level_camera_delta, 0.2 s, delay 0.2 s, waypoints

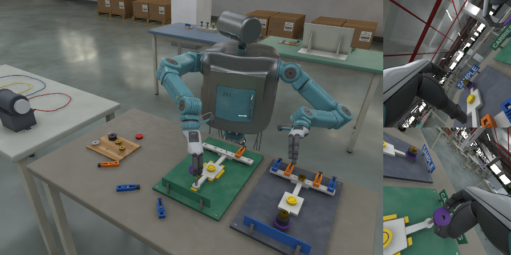R 28 644 806, 0 100 -4, 10 -4 -99, 45, tips 15 15 124, 24 75 126, 6 75 125. L 383 617 832, -13 71 -69, 39 68 62, 96, tips 15 12 123, 21 -106 124, 4 -106 125. Base. Camera 748, 1 51 86, 100 -2 0

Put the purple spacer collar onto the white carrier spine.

R505517497504495499486t500508499i500496500m500497499 L500500500i500500500m500500500 B500500500
